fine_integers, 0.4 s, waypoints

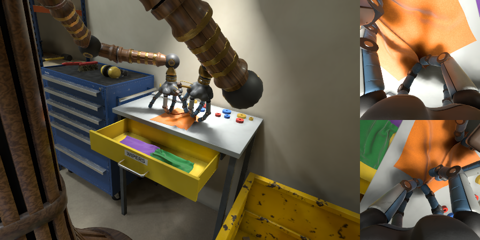R 661 11 918, -2 20 -98, 99 10 0, 0, tips 0 -2 178, 45 0 179, 0 17 176, -44 0 179. L 660 186 874, 1 -2 -100, -94 -34 0, 0, tips 0 14 174, 129 0 170, 0 -6 170, -131 0 169. Base. Camera -140 -637 1342, 67 62 -41, 70 -71 8
66118,1126,91799,-20013,-22140,-2057,0,0,-213,17799,4463,10,17892,-14,1719,17561,-4448,-9,17888,65996,18591,87421,25618,-17979,282,0,0,1357,17358,12886,-3,17046,-14,-561,16976,-13056,7,16872,0,0,0

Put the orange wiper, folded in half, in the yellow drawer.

66136,1115,91775,-20013,-22141,-2054,0,0,2106,16061,4476,10,17886,-5,-1145,15636,-4461,-9,17883,65966,18572,87216,25615,-17979,281,680,0,1565,17712,12270,-3,17421,-13,-1133,17600,-11907,8,17565,-5,0,3
